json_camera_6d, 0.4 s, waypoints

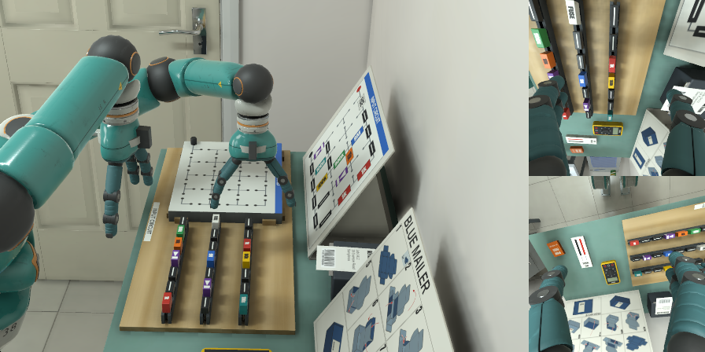R -216 39 1138, -2 85 52, 16 -51 84, 126, tips 0 -75 146, 12 74 147, -12 74 147. L -23 46 1410, -1 91 41, 100 1 0, 126, tips 0 75 145, 12 -74 147, -12 -74 147. Base. Camera 931, 2 -85 -52
{"right": {"position": [-0.216, 0.039, 1.138], "rotation": [-0.986, -0.098, 0.131, 0.163, -0.510, 0.845], "gripper": 0.126, "thumb": [0.000, -0.075, 0.146], "index": [0.012, 0.074, 0.147], "middle": [-0.012, 0.074, 0.147]}, "left": {"position": [-0.023, 0.046, 1.410], "rotation": [0.000, -0.410, 0.912, 1.000, 0.010, 0.004], "gripper": 0.126, "thumb": [0.000, 0.075, 0.145], "index": [0.012, -0.074, 0.147], "middle": [-0.012, -0.074, 0.147]}, "base": [0.000, 0.000, 0.000]}

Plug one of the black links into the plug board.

{"right": {"position": [-0.216, 0.038, 1.138], "rotation": [-0.987, -0.098, 0.131, 0.163, -0.510, 0.844], "gripper": 0.126, "thumb": [0.000, -0.075, 0.146], "index": [0.012, 0.074, 0.147], "middle": [-0.012, 0.074, 0.147]}, "left": {"position": [-0.034, 0.093, 1.339], "rotation": [0.007, -0.510, 0.860, 1.000, 0.013, -0.001], "gripper": 0.126, "thumb": [0.000, 0.075, 0.145], "index": [0.012, -0.074, 0.147], "middle": [-0.012, -0.074, 0.147]}, "base": [0.000, 0.000, 0.000]}
